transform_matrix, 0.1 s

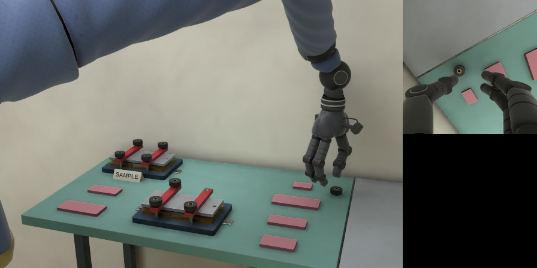R 980 -188 867, -1 0 -100, -100 7 1, 48, tips 0 -36 177, 15 34 178, -15 35 178. Base. Camera -56 -875 1376, 62 72 -31, 75 -66 -2
matrix: -0.068 -0.998 -0.012 0.980 -0.998 0.068 0.001 -0.188 0.000 0.012 -1.000 0.867; gripper: 0.048; thumb: 0.000 -0.036 0.177; index: 0.015 0.034 0.178; middle: -0.015 0.035 0.178
base: 0.000 0.000 0.000

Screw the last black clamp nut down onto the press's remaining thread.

matrix: 0.115 -0.993 -0.005 1.004 -0.993 -0.115 -0.004 -0.196 0.004 0.006 -1.000 0.856; thumb: 0.000 -0.036 0.176; index: 0.015 0.034 0.179
base: 0.000 0.000 0.001
